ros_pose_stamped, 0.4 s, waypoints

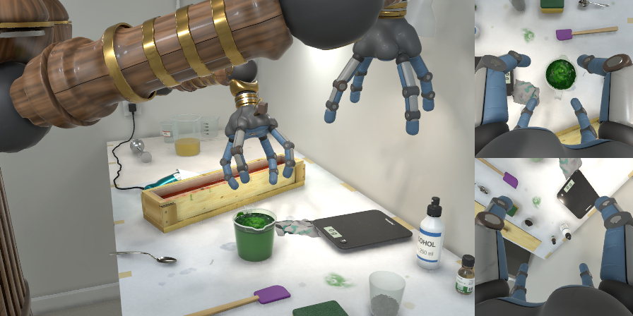R 751 -150 383, 4 8 -100, 100 -7 4, 195, tips 0 -110 179, 109 0 179, 0 109 179, -109 0 179. L 558 44 193, -1 -49 -87, -71 -61 35, 126, tips 0 73 179, 72 0 179, 0 -72 179, -72 0 179. Camera 219 -895 572, 27 91 -31, 95 -30 -3
right_pose: {position: {x: 0.7510, y: -0.1505, z: 0.3830}, orientation: {x: -0.731, y: -0.680, z: -0.044, w: 0.016}}
right_gripper: {position: 0.1954}
right_thumb: {thumb_x: 0.0000, thumb_y: -0.1096, thumb_z: 0.1789}
right_index: {index_x: 0.1094, index_y: 0.0000, index_z: 0.1790}
right_middle: {middle_x: 0.0000, middle_y: 0.1094, middle_z: 0.1790}
right_ring: {ring_x: -0.1094, ring_y: 0.0000, ring_z: 0.1790}
left_pose: {position: {x: 0.5584, y: 0.0443, z: 0.1930}, orientation: {x: 0.893, y: -0.375, z: 0.091, w: 0.233}}
left_gripper: {position: 0.1257}
left_thumb: {thumb_x: 0.0000, thumb_y: 0.0729, thumb_z: 0.1792}
left_index: {index_x: 0.0724, index_y: 0.0000, index_z: 0.1789}
left_middle: {middle_x: 0.0000, middle_y: -0.0724, middle_z: 0.1789}
left_ring: {ring_x: -0.0723, ring_y: 0.0000, ring_z: 0.1789}

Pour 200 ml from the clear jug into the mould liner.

right_pose: {position: {x: 0.7509, y: -0.1509, z: 0.3830}, orientation: {x: -0.731, y: -0.680, z: -0.045, w: 0.016}}
left_pose: {position: {x: 0.5455, y: 0.0078, z: 0.1605}, orientation: {x: 0.884, y: -0.390, z: 0.093, w: 0.241}}
left_gripper: {position: 0.1253}
left_thumb: {thumb_x: 0.0000, thumb_y: 0.0727, thumb_z: 0.1792}
left_index: {index_x: 0.0728, index_y: 0.0000, index_z: 0.1789}
left_middle: {middle_x: 0.0000, middle_y: -0.0728, middle_z: 0.1789}
left_ring: {ring_x: -0.0727, ring_y: 0.0000, ring_z: 0.1789}
